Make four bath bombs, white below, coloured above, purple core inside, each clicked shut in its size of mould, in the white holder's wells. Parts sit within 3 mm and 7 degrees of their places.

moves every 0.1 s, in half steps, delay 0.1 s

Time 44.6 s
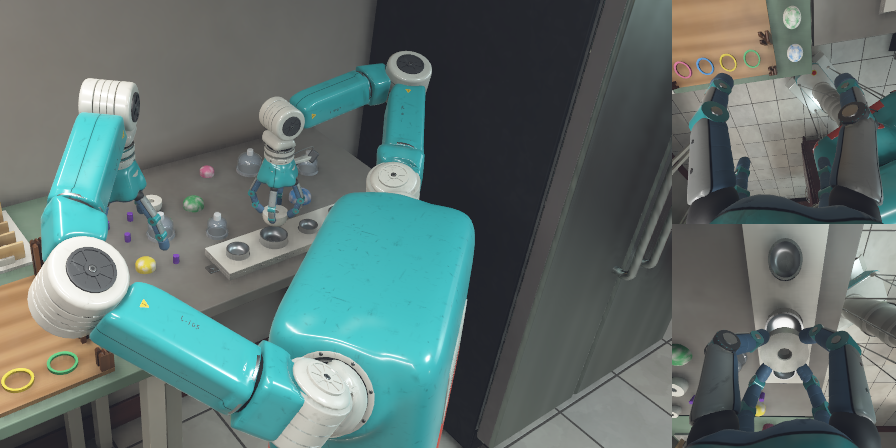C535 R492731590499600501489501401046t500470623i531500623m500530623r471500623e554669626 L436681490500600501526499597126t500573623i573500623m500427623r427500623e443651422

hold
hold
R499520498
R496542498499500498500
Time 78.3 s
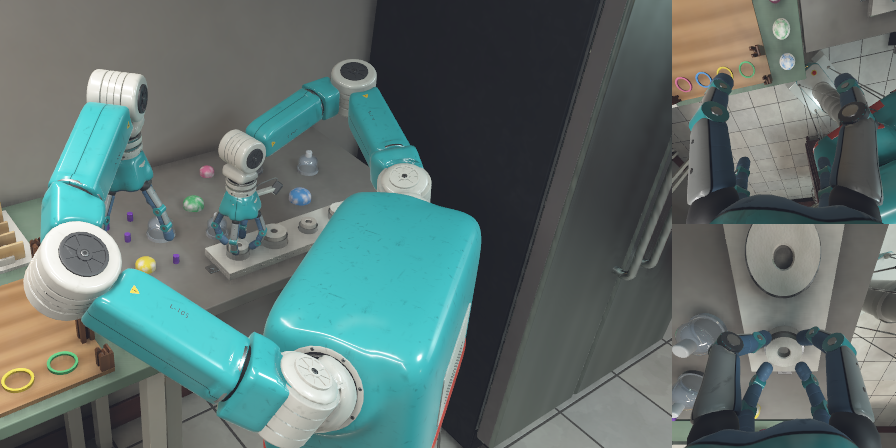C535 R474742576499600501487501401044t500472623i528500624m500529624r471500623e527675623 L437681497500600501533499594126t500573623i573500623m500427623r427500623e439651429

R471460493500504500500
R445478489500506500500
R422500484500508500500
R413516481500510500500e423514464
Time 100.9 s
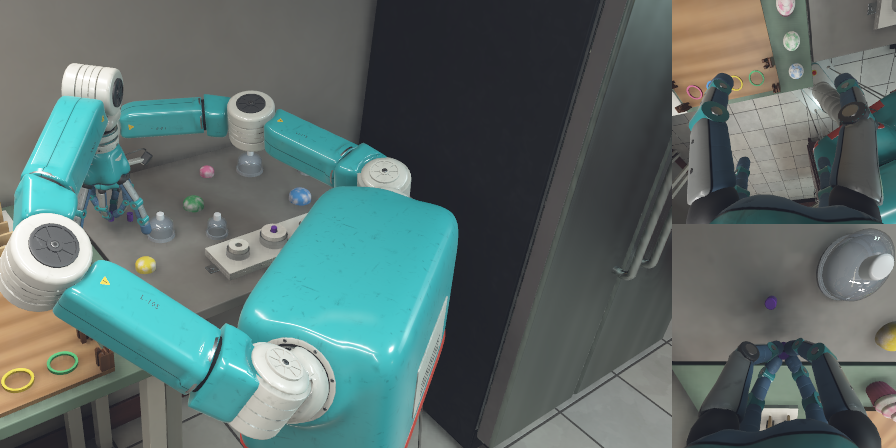C535 R406741593500600501488501401008t500490623i510500623m500511624r488500623e479684599 L428681500500600501533499594126t500573623i573500623m500427623r427500623e430651432

R600460474r513500493
R605468473
R607474472
R607478472497500499500
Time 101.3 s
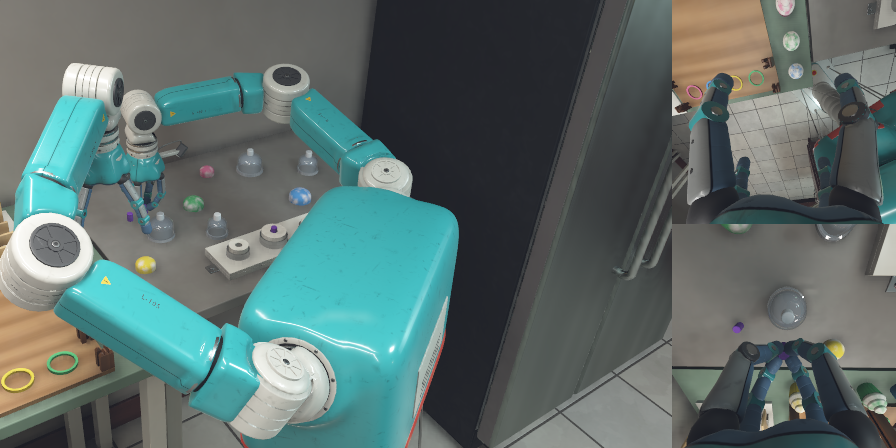C535 R427732588499600501488501401008t500490623i509500623m500511624r488500623e494675614 L428681500500600501533499594126t500573623i573500623m500427623r427500623e430651432

R607484472
R608488474
R608492474
R605498473
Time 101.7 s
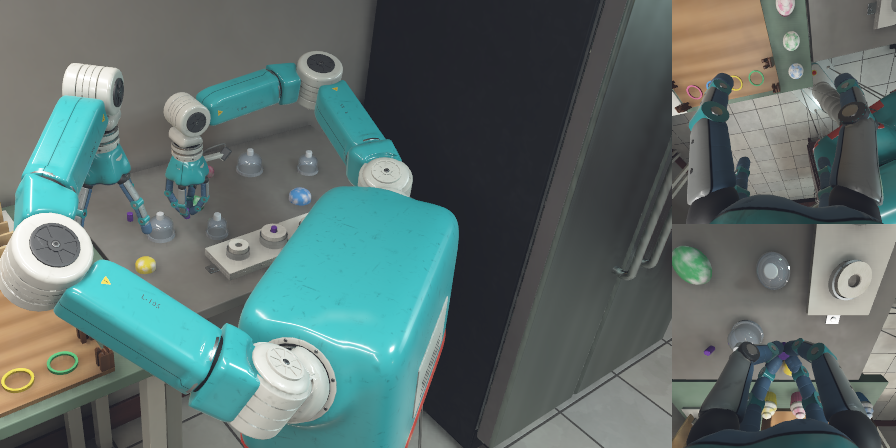C535 R450729582498600501488500401008t500490623i509500623m500511624r488500623e510671622 L428681500500600501533499594126t500573623i573500623m500427623r427500623e430651432

R594506476i487500493m500484491e553488515
R580512480
R558512486
R533510492
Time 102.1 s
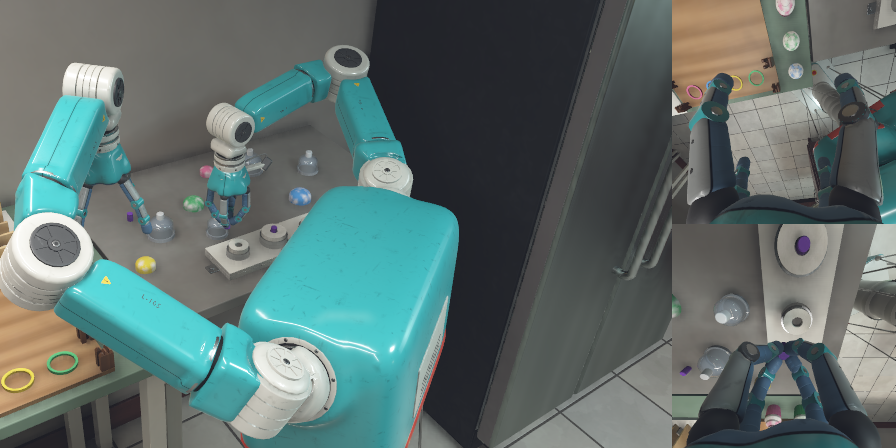C535 R470731577498600501488500401008t500490623i509500623m500511624r488500623e522669626 L429681500500600501533499594126t500573623i573500623m500427623r427500623e430651432

R514504496499500498500
hold
hold
Rt500511494i488501494r512501494
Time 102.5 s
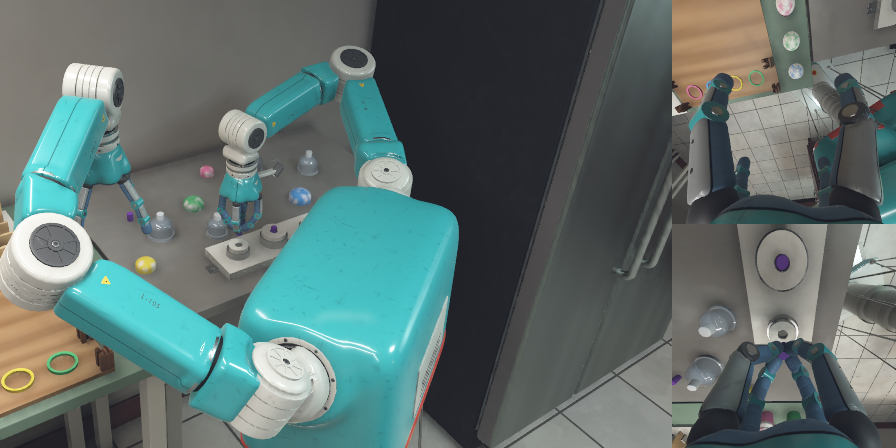C535 R474732576499600500488500401008t500490623i509500623m500511624r488500623e525669627 L428681500500600501533499594126t500573623i573500623m500427623r427500623e430651432

R502502499
R501522502
R502542503503500501500
R502540503
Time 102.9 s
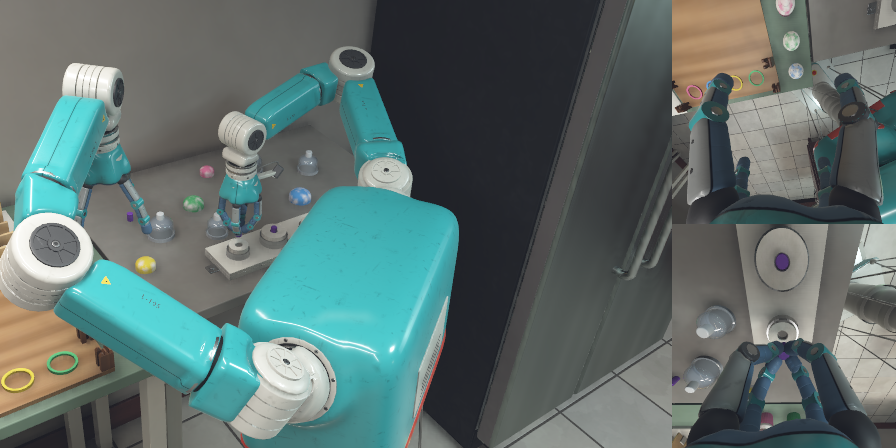C535 R474735576499600500488500401007t500490623i510500623m500511624r488500623e524670627 L428681500500600501533499594126t500573623i573500623m500427623r427500623e430651432

R503524501
R502512499
R503508501
hold
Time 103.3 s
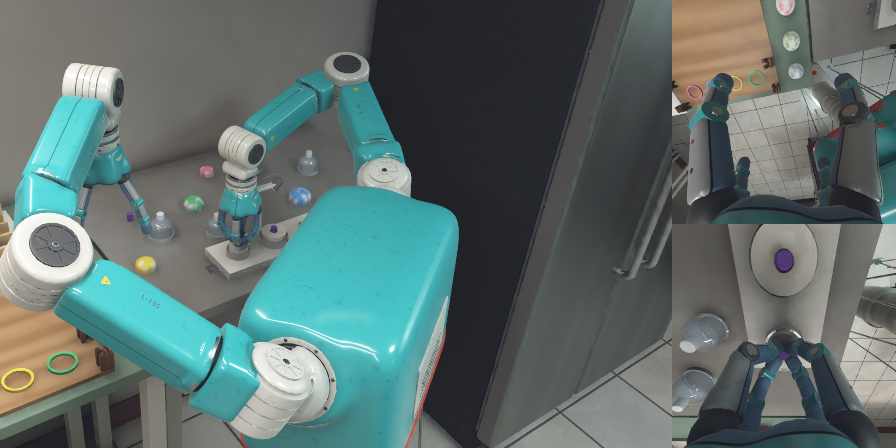C535 R474741576499600501488501401007t500490623i510500623m500511624r488500623e523673628 L428681500500600501533499594126t500573623i573500623m500427623r427500623e430651432

hold
Rt500508495i491501495m499487493r509501495
Rt500503499i497500499m500496498r503500499
R502498499t500499500i501500500m500501500r499500500
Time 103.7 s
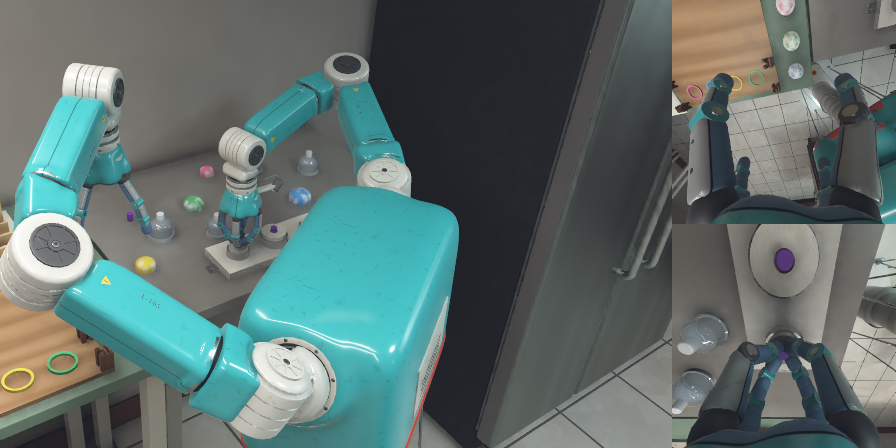C535 R474742576499600501488501401007t500490623i510500623m500511624r488500623e523673628 L428681500500600501533499594126t500573623i573500623m500427623r427500623e430651432

Rt500498500i502500500m500502500r498500500
Rt500497500i503500500m500503500r497500500
Rt500496500i504500500m500504500r496500500
Rt500488500i513500500m500511500r488500500
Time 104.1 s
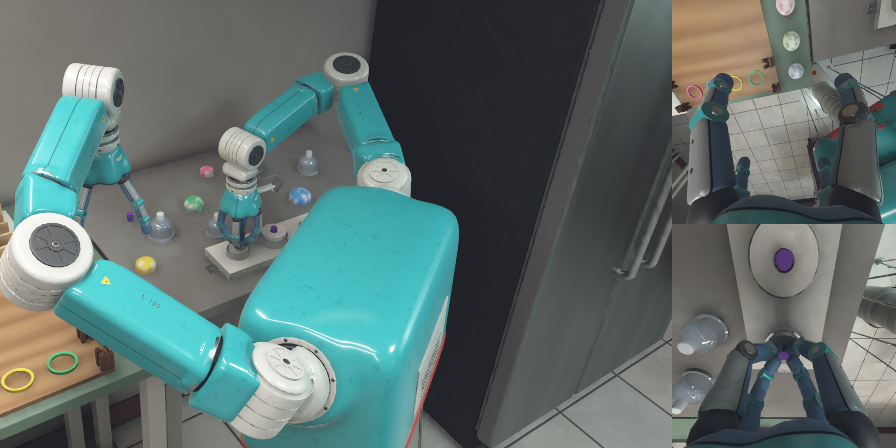C535 R474742576499600501488501401012t500488623i511500624m500513624r486500623e523673628 L428681500500600501533499594126t500573623i573500623m500427623r427500623e430651432

Rm500511500r491500500
hold
Rm500504499
hold
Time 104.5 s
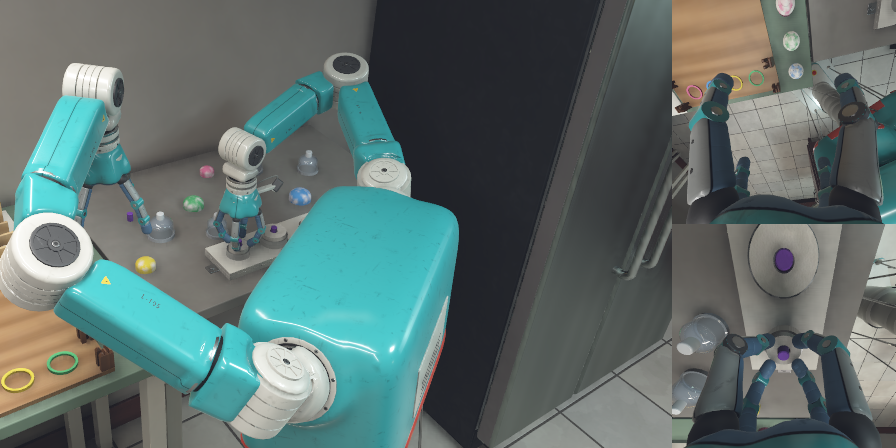C535 R474742576499600501488501401033t500477623i523500624m500523624r477500623e523673628 L428681500500600501533499594126t500573623i573500623m500427623r427500623e430651432

hold
hold
hold
R502492499
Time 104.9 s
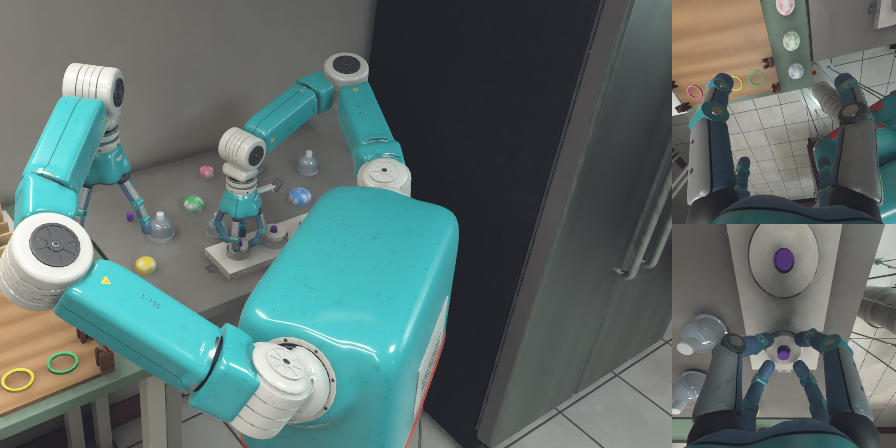C535 R474742576499600501488501401035t500476623i524500624m500524623r476500623e523673628 L428681500500600501533499594126t500573623i573500623m500427623r427500623e430651432

R502484499
R498474501
R478464510
R456458520
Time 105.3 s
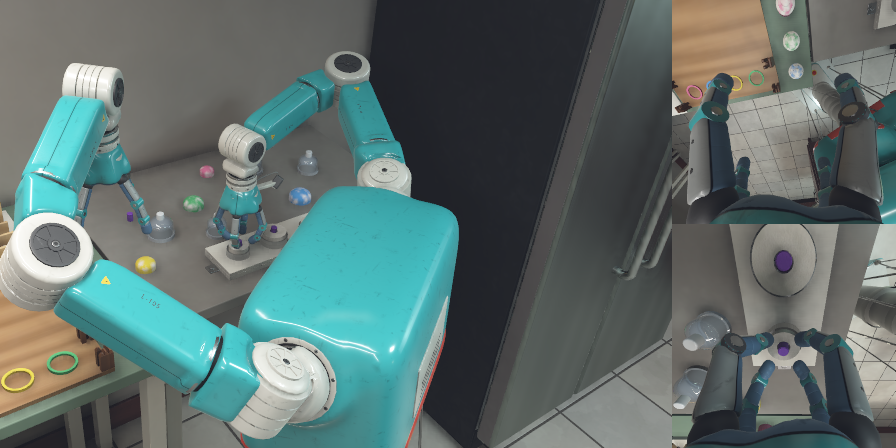C535 R474739576499600501488501401035t500476623i525500624m500524623r476500623e523672627 L428681500500600501533499594126t500573623i573500623m500427623r427500623e430651432

R432460528
R416466537e461492485
R408474539
R407482540
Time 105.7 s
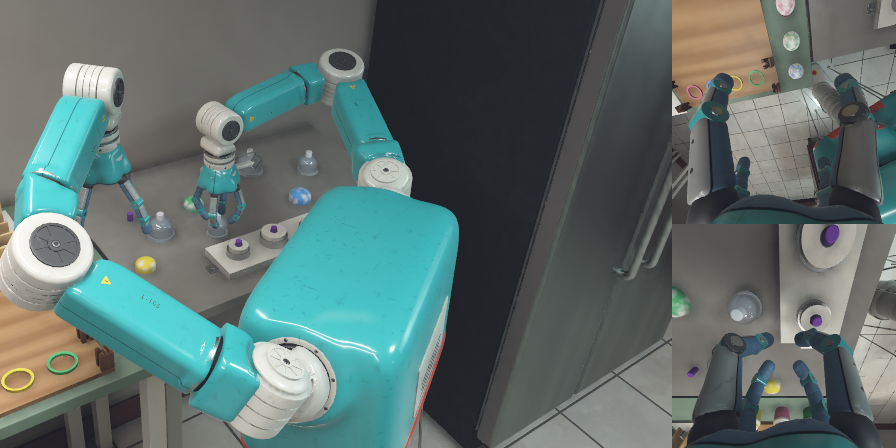C535 R460731582499600501488501401035t500476623i525500624m500524623r476500623e518670625 L428681500500600501533499594126t500573623i573500623m500427623r427500623e430651432

R407490540
R407496540
R405506542
R407514540
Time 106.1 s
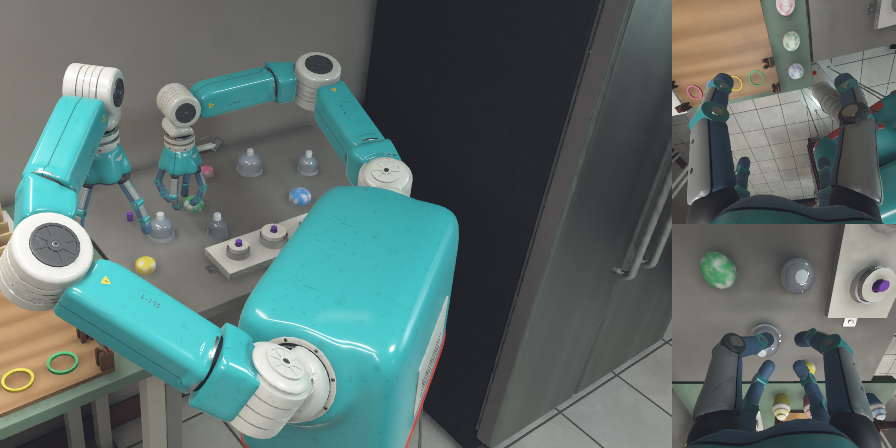C535 R440729591500600501488500401035t500476623i525500624m500524623r476500623e506672621 L428681500500600501533499594126t500573623i573500623m500427623r427500623e430651432

R411526540501500502500
R417536538
R432546531
R449548524
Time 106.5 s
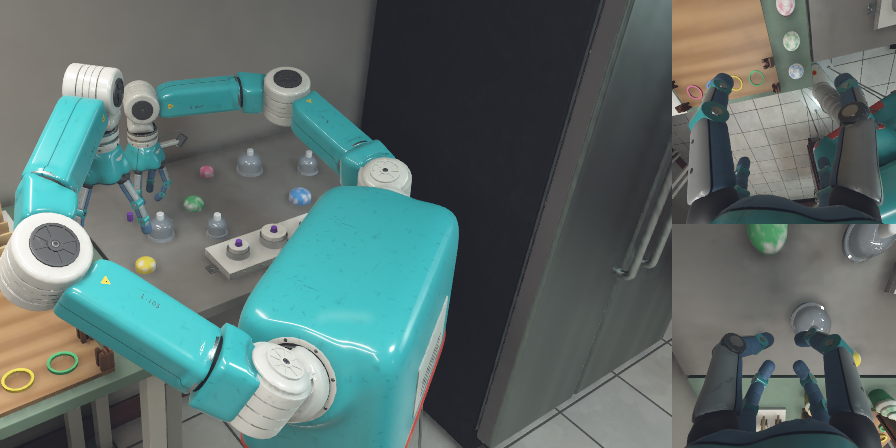C535 R420734600500600500488500401035t500476623i525500624m500524623r476500623e491679612 L428681500500600501533499594126t500573623i573500623m500427623r427500623e430651432

R469536516
R486522507
R494508502
R500502500501500502500
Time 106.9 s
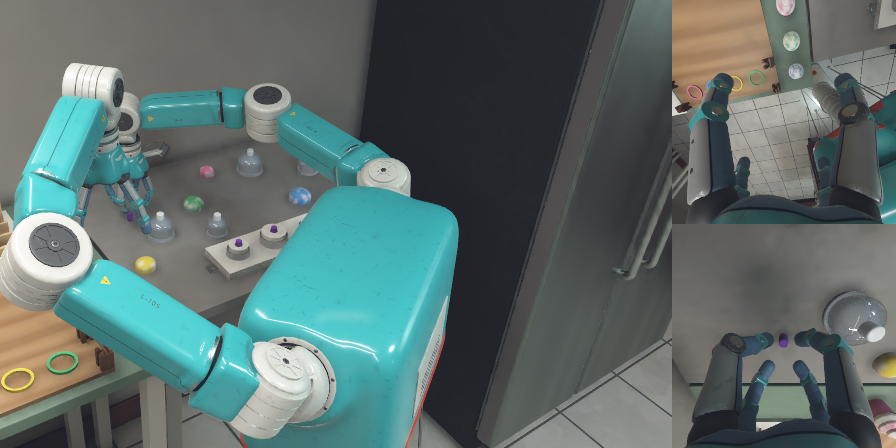C535 R412743604500600500488500401035t500476623i525500624m500524623r476500623e485685607 L428681500500600501533499594126t500573623i573500623m500427623r427500623e430651432

hold
hold
R503508501t500505500i495500499m500496500r504500500
R504520499i494500499r505500500
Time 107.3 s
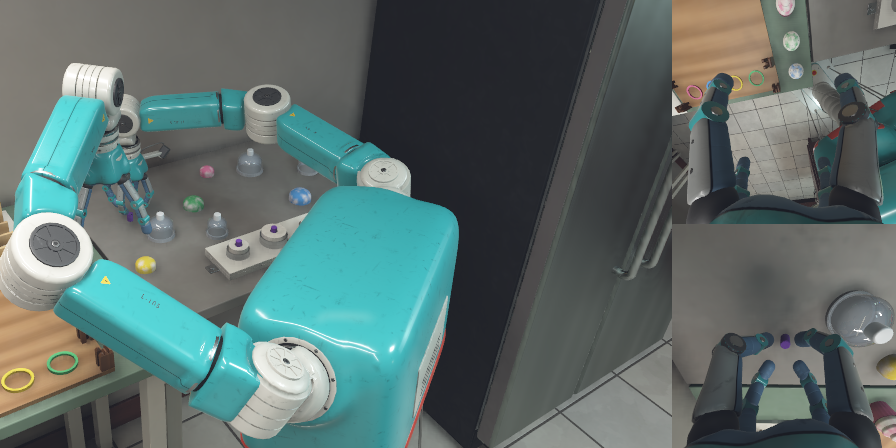C535 R412744604499600501488501401035t500476623i525500624m500524623r476500623e485685607 L428681500500600501533499594126t500573623i573500623m500427623r427500623e430651432

R503522498t500505500i494500500m500496500r505500500
R502516499t500505500i495500500m500496500r505500500
R502508499t500505500i495500500m500496500r505500500
Rt500505500i494500500m500496500r505500500
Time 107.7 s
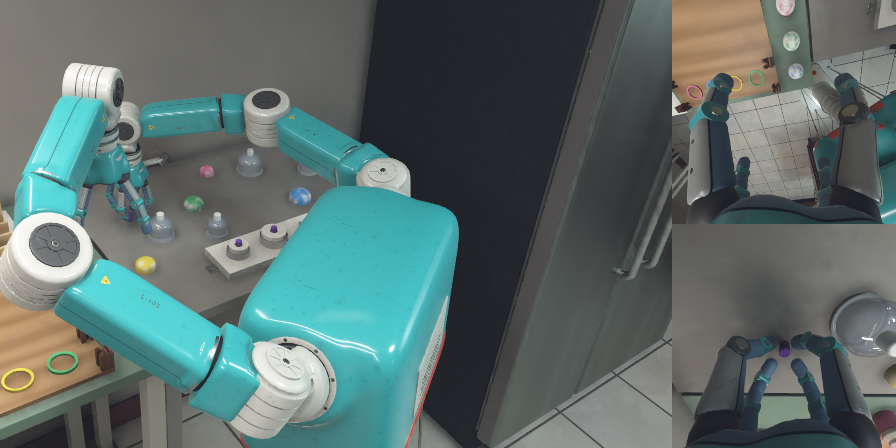C535 R412748604499600501488501401025t500482623i519500623m500520623r481500623e485688607 L428681500500600501533499594126t500573623i573500623m500427623r427500623e430651432

Rt500505500i495500500m500495500r505500500
Rt500505500i495500500m500495500r505500500
Rt500505500i494500500m500495500r506500500
Rt500505500i494500500m500495500r506500500
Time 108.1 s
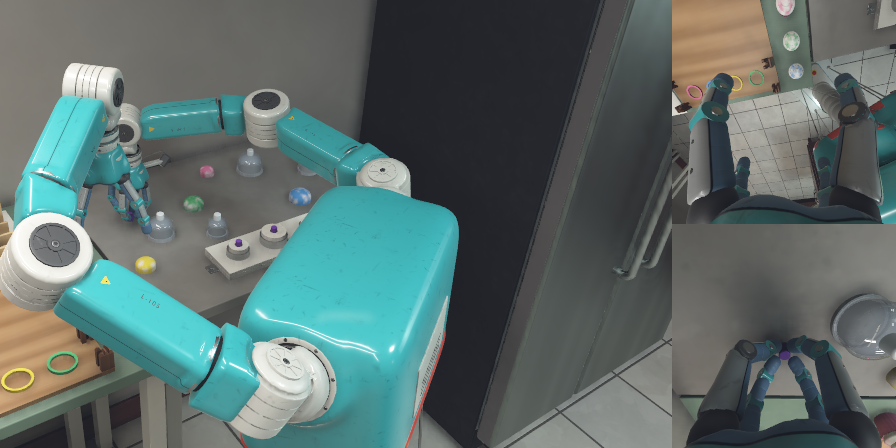C535 R412749604499600501488501401014t500488623i513500623m500515623r486500623e485688607 L428681500500600501533499594126t500573623i573500623m500427623r427500623e430651432

Rt500502500i496500500m500497500r502500500
R502496499t500504497i494500496m500495497r506500496
R502488499t500507495i489500493m500490494r511500493
R506476501t500510494i486500491m500486492r515500491
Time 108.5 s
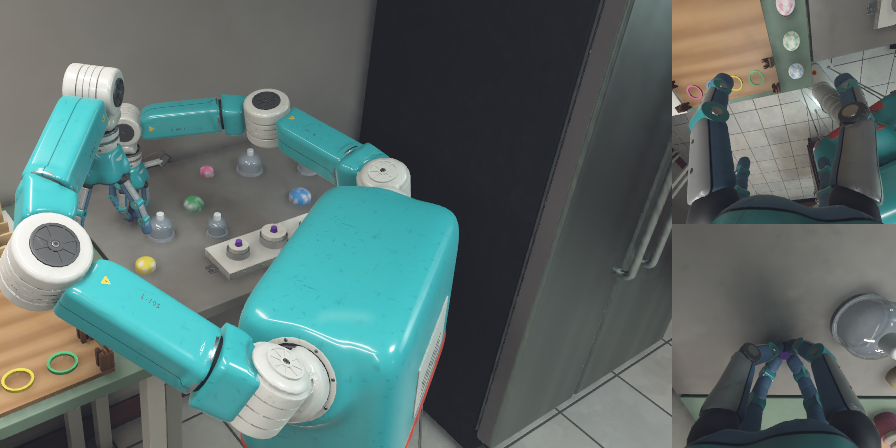C535 R412749604499600501488501401010t500490624i511500624m500513624r488500624e485688607 L428681500500600501533499594126t500573623i573500623m500427623r427500623e430651432

R524462503t500509495m500487493r514500492
R547454505
R570456508499500498500
R589464511e577464554
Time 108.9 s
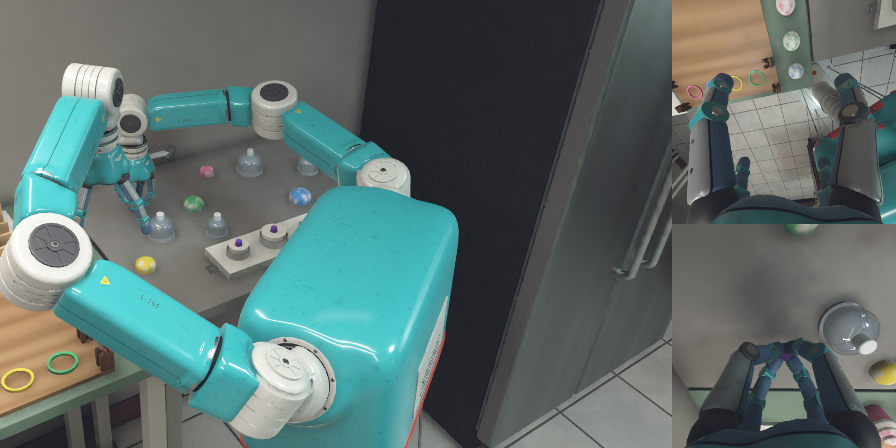C535 R417742604499600501488501401008t500491623i510500623m500513623r489500623e490683611 L428681500500600501533499594126t500573623i573500623m500427623r427500623e430651432

R599470511
R602476512
R602480512
R604482512
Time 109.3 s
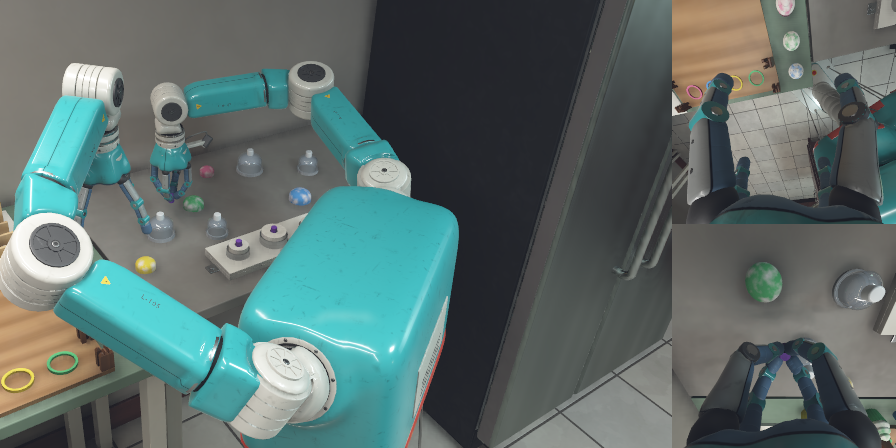C535 R437736607499600501488501401008t500491623i510500623m500513623r489500623e508677623 L428681500500600501533499594126t500573623i573500623m500427623r427500623e430651432

R603484511
R602486512
R602488512
R603490513
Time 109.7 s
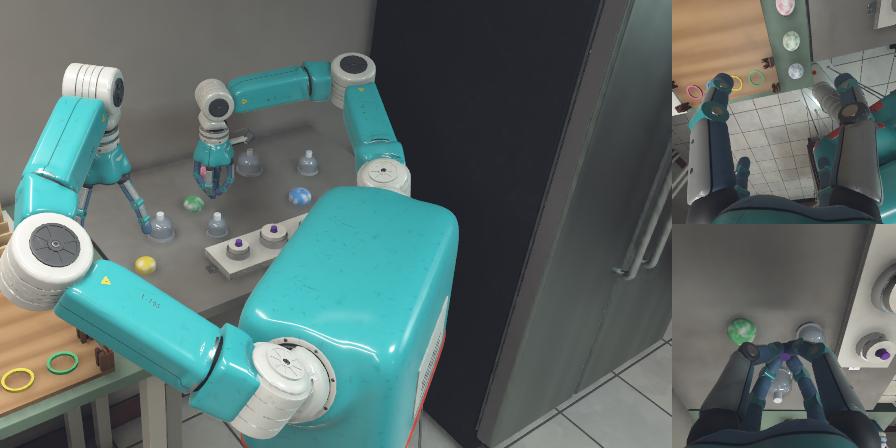C535 R459733609499600501488501401008t500491623i510500623m500513623r489500623e529673629 L428681500500600501533499594126t500573623i573500623m500427623r427500623e430651432

R604490512
R602490512
R602492512
R602492512498500501500
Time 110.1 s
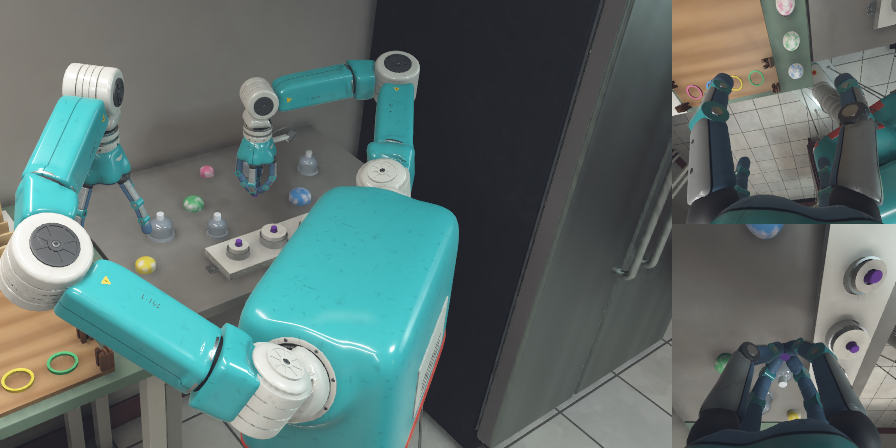C535 R482732612499600501488501401008t500491623i510500623m500513623r489500623e552670629 L428681500500600501533499594126t500573623i573500623m500427623r427500623e430651432

R603494513
R603494513e607496455
R603496513
R599498511
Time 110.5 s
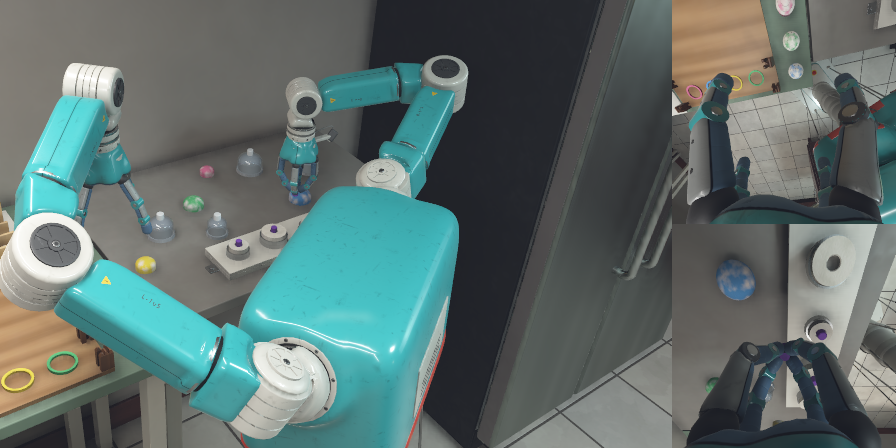C535 R504731615499600501488500401008t500491623i510500623m500513623r489500623e576668621 L429681500500600501533499594126t500573623i573500623m500427623r427500623e430651432

R589500511
R573500509
R552500506
R532500505
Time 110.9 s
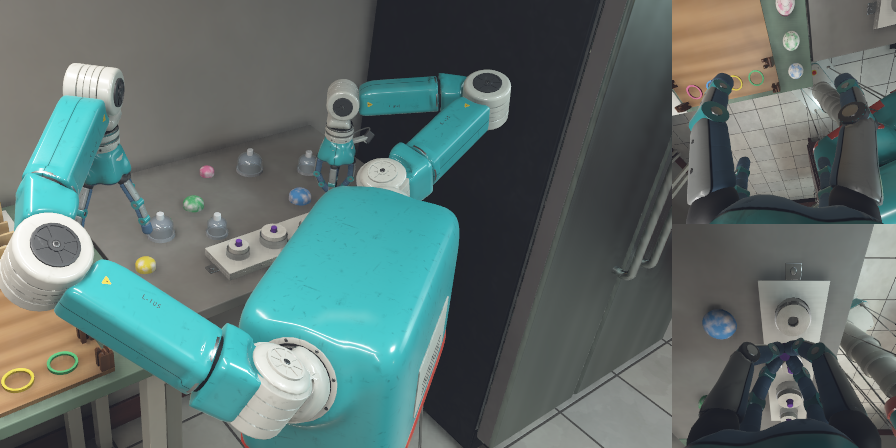C535 R523732617499600500488500401008t500491623i510500623m500513623r489500623e594668607 L429681500500600501533499594126t500573623i573500623m500427623r427500623e430651432

R516500502
Re504510499
hold
hold
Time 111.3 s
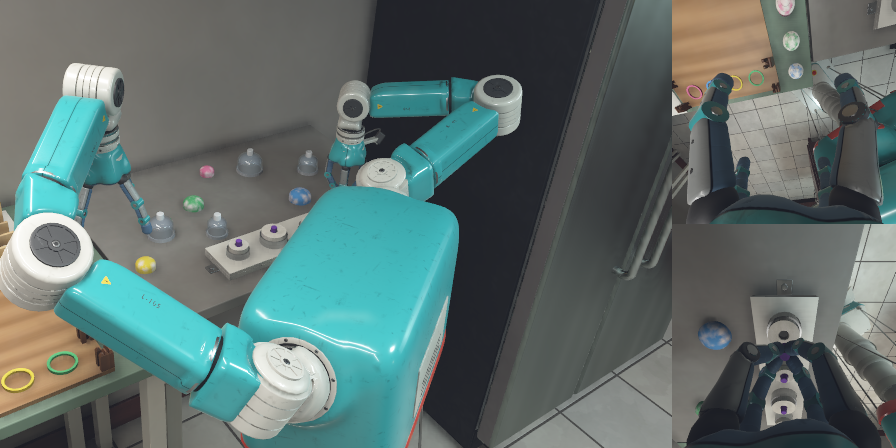C535 R527732618499600500488500401008t500491623i510500623m500513623r489500623e598668604 L429681500500600501533499594126t500573623i573500623m500427623r427500623e430651432

R501522502
R501546502
R501542502t500507496i487501493m499487493r513501493
R500524500502500499500
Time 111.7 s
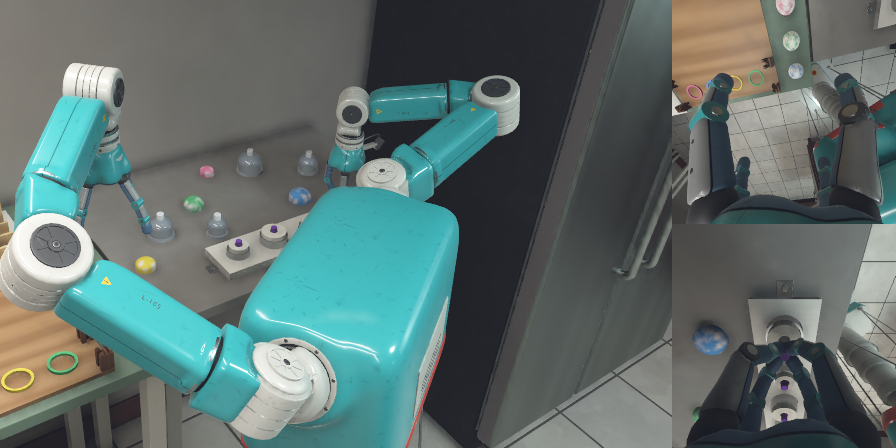C535 R527737618499600500488500401008t500491623i510500623m500513623r489500623e597668605 L429681500500600501533499594126t500573623i573500623m500427623r427500623e430651432

R502512499
R502506499500500500500
R500502500
hold
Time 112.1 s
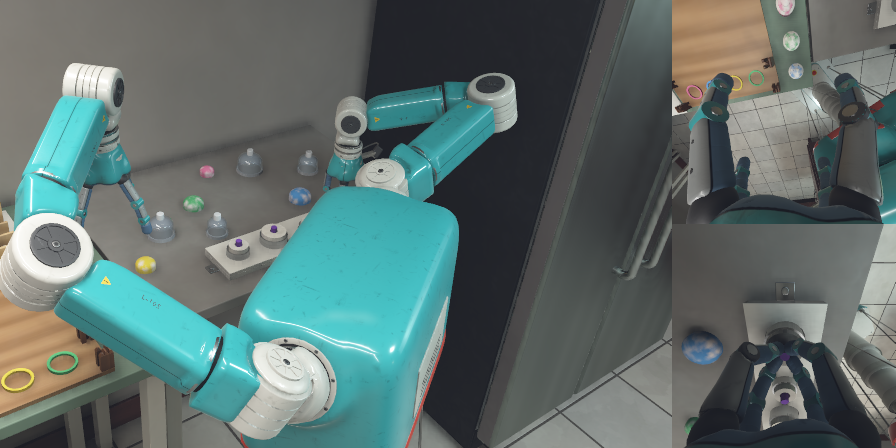C535 R527741618500600501488501401008t500491623i510500623m500513623r489500623e596668606 L429681500500600501533499594126t500573623i573500623m500427623r427500623e430651432

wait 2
Rt500504498i493500497m499493497r507500497
Rt500500501i499500500m500499500r501500500
Rt500498500i501500500m500502500r499500500
Rt500497500i503500500m500503500r497500500
